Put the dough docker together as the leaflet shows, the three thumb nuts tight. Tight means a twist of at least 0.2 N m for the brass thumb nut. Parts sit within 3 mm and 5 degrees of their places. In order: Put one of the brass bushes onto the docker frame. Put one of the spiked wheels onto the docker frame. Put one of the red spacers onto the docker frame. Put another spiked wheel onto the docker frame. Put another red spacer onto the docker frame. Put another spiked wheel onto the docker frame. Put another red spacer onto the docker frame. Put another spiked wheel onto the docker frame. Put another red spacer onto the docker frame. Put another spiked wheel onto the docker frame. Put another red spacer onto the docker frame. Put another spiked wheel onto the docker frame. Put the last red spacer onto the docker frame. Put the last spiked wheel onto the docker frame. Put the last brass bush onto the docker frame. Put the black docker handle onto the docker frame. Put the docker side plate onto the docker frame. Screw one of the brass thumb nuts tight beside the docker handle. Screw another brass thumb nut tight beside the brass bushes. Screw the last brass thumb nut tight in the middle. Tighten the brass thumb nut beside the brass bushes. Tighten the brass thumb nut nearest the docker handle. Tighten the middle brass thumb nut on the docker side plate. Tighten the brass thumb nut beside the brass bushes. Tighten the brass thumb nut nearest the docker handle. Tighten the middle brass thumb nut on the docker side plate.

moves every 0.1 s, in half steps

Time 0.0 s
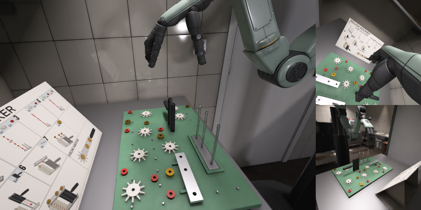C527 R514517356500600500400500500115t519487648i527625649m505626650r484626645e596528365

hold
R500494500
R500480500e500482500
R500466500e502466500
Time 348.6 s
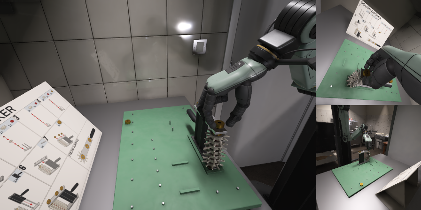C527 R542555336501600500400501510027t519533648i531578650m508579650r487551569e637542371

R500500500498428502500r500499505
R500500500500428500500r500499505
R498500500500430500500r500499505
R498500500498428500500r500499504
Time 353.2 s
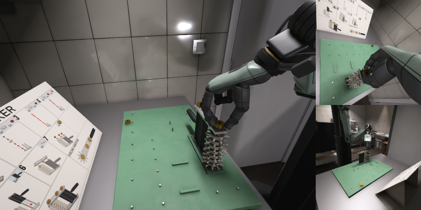C527 R542555336500600500420500560020t519535649i531574650m509574650r487551568e629542364

R500500500500498500500
R500500500t500499500i500501500m500501500
R500500500500496500500t500499500i500501500m500501500
R500500500500492500500t500498500i500502500m500502500
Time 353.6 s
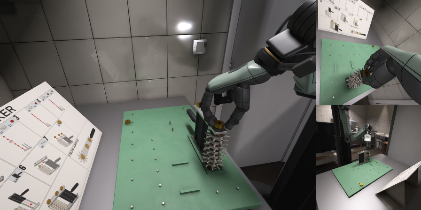C527 R541555336500600500418500557023t519534649i531576650m509576650r487551568e629542365

R502498500500482500500
R502498500500468500500i500502500m500503500r500499502
R500500502500448500500i500502500r500498506
R500500502500434500500
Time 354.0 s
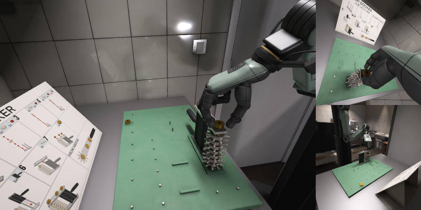C527 R542555336501600500405500530027t519533648i531579650m509579650r487550572e633542368

R500500502500428500500r500499506
R500500500500426500500r500499505
R500500500498428502500r500499505
R498500500498430502500
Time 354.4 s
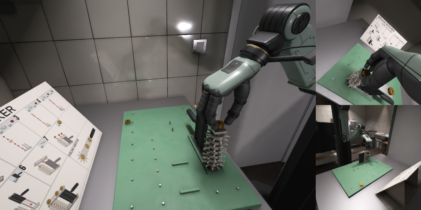C527 R542555336500600500403500475027t519533648i531579650m509579650r487548578e639542372

R500500500498430500500r500500502
R500500502500428500500
R498500502500428500500
R498500500500428498500
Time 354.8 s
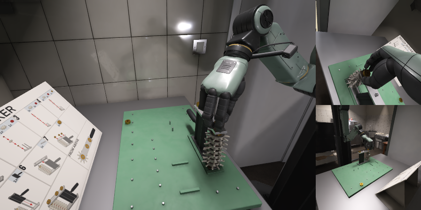C527 R542555336499600501430500428027t519533648i531579650m509579650r487548579e634542371

R498500500500426498500
R500500500498428498500
R500500502498442498500
R500498502500458498500
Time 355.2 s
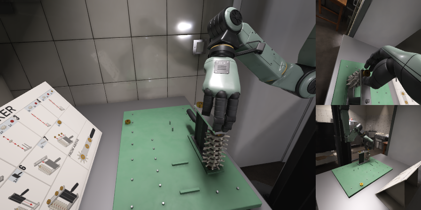C527 R542555336500600500468500405027t519533648i531579650m509579650r487548579e621541371

R500498500500476498500
hold
R500500500500500500500
hold
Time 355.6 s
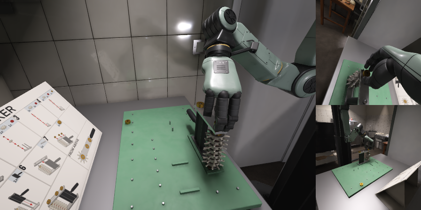C527 R542554336500600500478500402027t519533648i531579650m509579650r487548579e618540371

Rt500501500i500499500m500499500
Rt500504500i500495500m500495500
R500502500t500505500
R500502500502502500500i500495500m500495500
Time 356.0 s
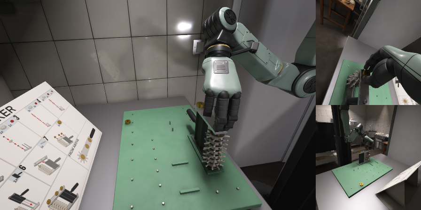C527 R541555336500600500478500403020t519536649i531575650m509576650r487548579e618540371

Rt500499500i500495500m499500500
R500500500500504500500i500495500
R500500500500506500500t501504499i499499500m500497499
R500500502500516500500t501509498i499498498m500494498r500500497
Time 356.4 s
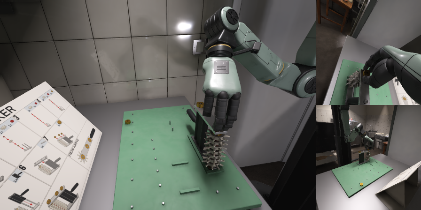C527 R541555336500600500473500404019t519536648i531573650m508576650r487548579e618540371

R500500502500528500500t501506499i499499499m500496499r500500496
R500500500500544500500t501506499i499497499m500496499
R500500500500556500500t501507499i499496499r500500497
R500500500500562502500t501508498i499495498m500495498r500500497
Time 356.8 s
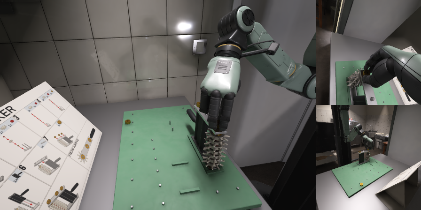C527 R541555336501600500441501419017t519537649i531573650m508575650r487549575e626542371

R500500500500564502500t501509497r500500497
R500500500500564502500t501511497i499495498m500494497r500501497
R500500500500564500500i499494498r500501497
R500500500500564500500r500501497
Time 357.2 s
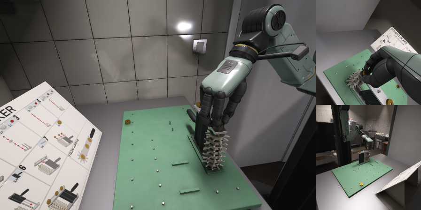C527 R542555336501600500410501457017t519538648i531573649m508575650r487549571e637542371

R500500500500564502500r500501497
R500500500500564502500m499494498
R500500502500562500500
R500500502500564500500i499495499r500502499
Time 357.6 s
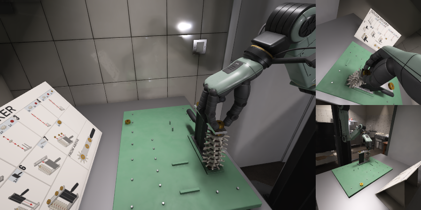C527 R542555336500600500400500503016t519538648i531573649m508574649r487550568e639542372

R500500500502564500500
R500500500502564500500
R500500502500562500500
R500498502500552500500
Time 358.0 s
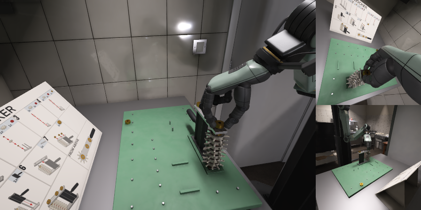C527 R542555336499600500413500549016t519538648i531573650m507574650r487552567e633542367

R500498502500538498500
R500500502500520498500
Rt500507499i499496499m500497499
Rt500507498m500496499
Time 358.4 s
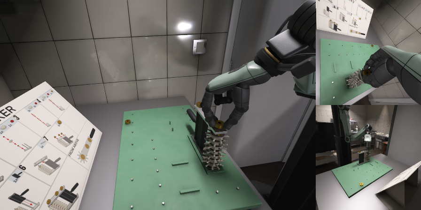C527 R541555336500600500420500560017t519538648i531573650m507574650r487552567e629542364

R500500502502500500500t500509497m500496498
Rt500511497i499495498m500495498
hold
Rt501509498i499496499m500496499
Rt500503499i500499500m500499499
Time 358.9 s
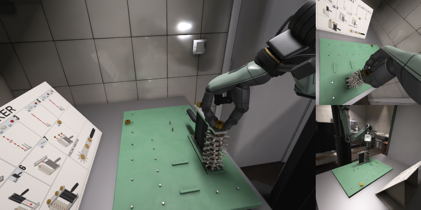C527 R541555336500600501420500560017t519537648i531573650m508574650r487552567e629542364

Rt500499500i500501500m500501500
R500500502500498500500
R500500502498496500500t500499500i500501500m500501500
R500500500498494500500i500501500m500501500
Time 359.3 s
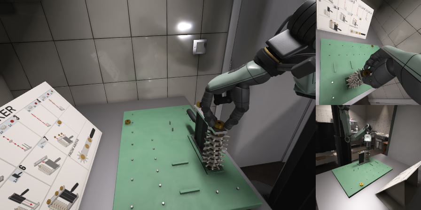C527 R541555336500600500419500559020t519535648i531574650m508575650r487552567e629542365

R502498500500492500500t500498500i500503500m500503500
R502498500502484500500t500496500i500504500m500503500
R500500500500470500500t500497500i499503500
R500500500500450500500t500499500i500502500m500502500r500499502
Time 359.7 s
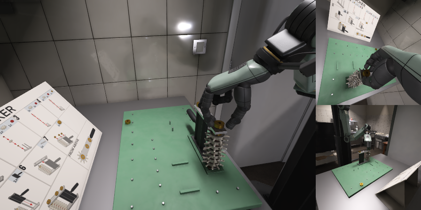C527 R541555336500600500410500543027t519532648i531578650m508578650r487552567e631542367

R500500502500434500500i500502500r500497507
R500500502498428500500i500501500r500497508
R500500502498428500500r500498508
R500500500498428502500r500499505
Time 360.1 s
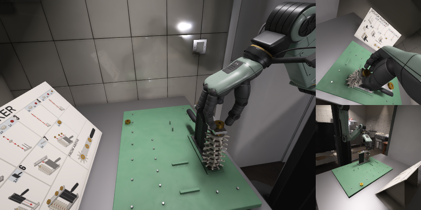C527 R542555336501600501400501497028t519532648i531580650m508579650r487549576e638542371

R500500498498430502500m501500500r500500503
R500500500500430500500r500500502
R500500502500430500500
R498500502498430500500
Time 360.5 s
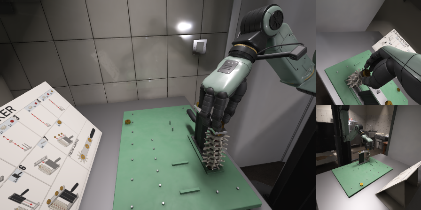C527 R542555336500600501416500446028t519532648i531580650m508579650r487548579e636542371

R498500500500428498500
R498500500500428498500
R498500500500428498500
R500500502500438500500
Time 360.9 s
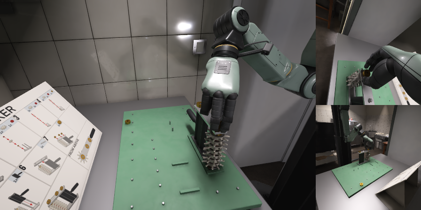C527 R541555336499600500462500408028t519532648i531580650m509579650r487548579e624541371

R500498502500454500500
R500498500500472498500
hold
hold
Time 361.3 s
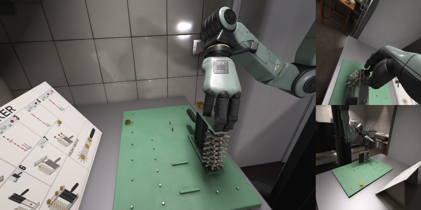C527 R541555336500600500478500402028t519532648i531580650m509579650r487548579e617540371

Ri500499500
R500502500t500504500i500496500m500496500
R500502500500502500500i500495500m500495500
R500500500500504500500t500504500i500495500m500495500
R500500500500504500500t500499500i500495500m500495500
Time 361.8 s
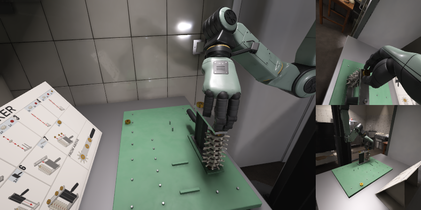C527 R541555336500600500477500403021t519535649i531575650m509576650r487548579e618540371

R502500500500506500500t501500500i500499500m500499500
R502500500500516500500t501506499i499498499m499498499r500500499
R500500500500530500500t501512497i499497498m499496497r500500496
R500500500500546500500t501514496i499495498m499494497
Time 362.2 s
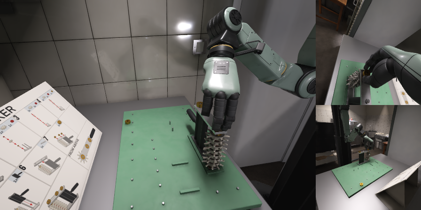C527 R541555336500600500468500405020t519535649i531574650m508575650r487549579e621541371

R502500500500558500500t501512497r500500496
R502500500500562500500t501510498r500500497
R500500500500564502500t502511497i499495499m500493498r500500497
R500500500500564502500r500501497
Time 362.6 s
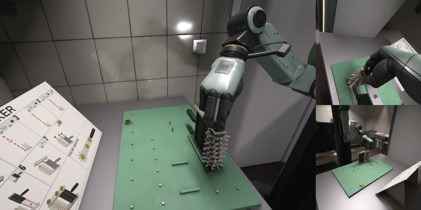C527 R541555336501600500426500432018t519537648i531573649m508575650r487549573e633542371

R500498500500564500500r500501497
R500500500502564500500r500501497
R500500500502564502500
R500500500500564502500t501511497r500501498
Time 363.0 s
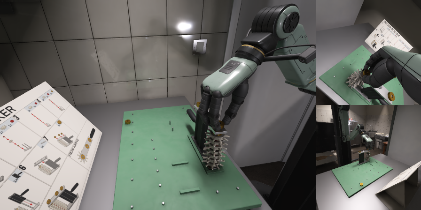C527 R541555336500600500403500475018t519537648i531573650m508575650r487550570e639542372

R500500500500564500500
R500500500500564500500r500501498
R500500502500564500500
R500500502502564500500
